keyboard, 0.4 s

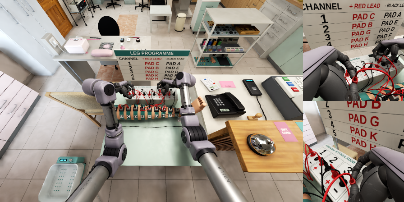R 58 614 434, -54 78 -33, -44 8 90, 0, tips 13 36 108, 22 56 110, 5 45 63, -12 43 56, -28 40 51. L -107 501 333, 58 80 -16, -5 -16 -99, 1, tips 15 -35 109, 22 -56 110, 5 -46 62, -12 -44 55, -28 -41 50. Base. Head 0 60. Camera 1570, 0 87 50, 100 0 0

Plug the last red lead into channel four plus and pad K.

R> f3 thumb -3 -11 8 index 1 9 8 middle 0 1 -1 ring 0 0 -1 little 0 1 -1 L> x1
